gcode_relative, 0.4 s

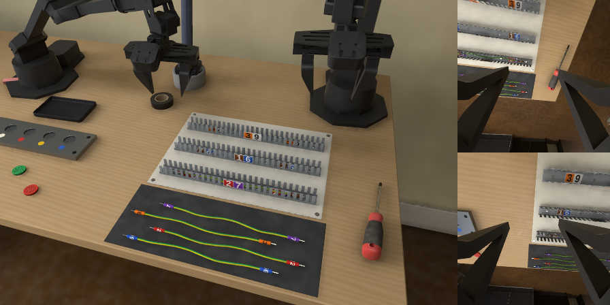R 289 37 146, 3 -3 -100, -2 100 -3, 66. L 376 384 225, 1 3 -100, 3 100 3, 66. Camera 941 306 566, -74 -15 -66, -18 98 -2

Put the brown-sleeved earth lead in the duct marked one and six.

T1 G91 G1 X13.0 Y-2.5 Z-6.7 A0.9 B-0.7 C10.4 S66.0
T2 G91 G1 X6.2 Y-8.4 Z-18.5 A0.9 B-0.6 C-12.0 S55.2
